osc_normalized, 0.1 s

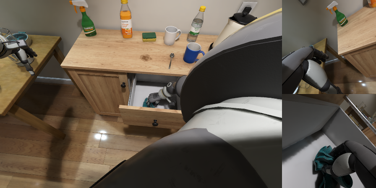R 414 -357 607, 3 5 -100, 60 80 6, 6, tips 13 34 105, 18 54 105, 3 52 106, -10 46 101, -24 48 92. L 677 40 1020, 4 -1 -100, -95 31 -4, 81, tips 13 10 103, 18 -89 104, 3 -89 105, -11 -90 102, -24 -88 86. Camera 149 -45 1351, 43 -35 -83, -63 -77 0

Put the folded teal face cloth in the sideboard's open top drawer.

[-0.009, -0.007, 0.004, -0.013, 0.011, 0.000, 1.00, -0.006, -0.075, 0.019, 0.001, 0.041, 0.006, 0.000, 0.041, 0.006, 0.000, 0.033, 0.004, 0.000, 0.031, 0.003, 0.000, 0.000, 0.000, 0.000, 0.000, 0.000, -1.00, 0.000, 0.000, 0.000, 0.000, 0.000, 0.000, 0.000, 0.000, 0.000, 0.000, 0.000, 0.000, 0.000, 0.000, 0.000]
